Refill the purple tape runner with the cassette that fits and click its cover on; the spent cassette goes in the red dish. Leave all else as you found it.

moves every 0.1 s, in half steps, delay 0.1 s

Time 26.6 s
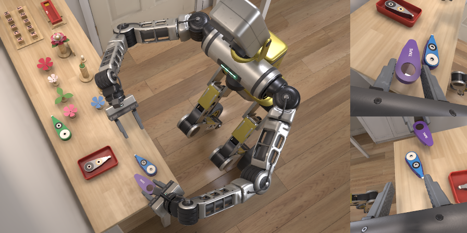C563 R470792379542564436416501445054e457781482 L483803335442562553568501574044e576795336

L495506563503500500500
L496506568e505532512
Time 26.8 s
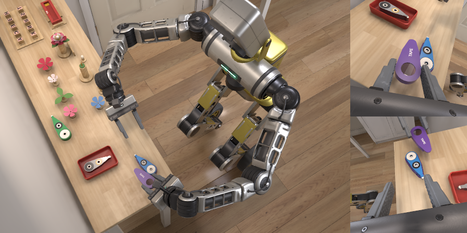C563 R470792379542564436416501445054e457781482 L483804342442562553567500574044e577797337

L495506565501500501500
L495504557501500501500
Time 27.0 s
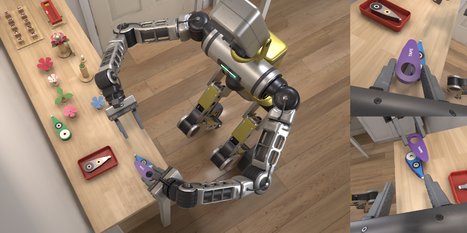C563 R470792379542564436416500445054e457781482 L482804349442561553567500574044e577801338

L496506544
L499514526
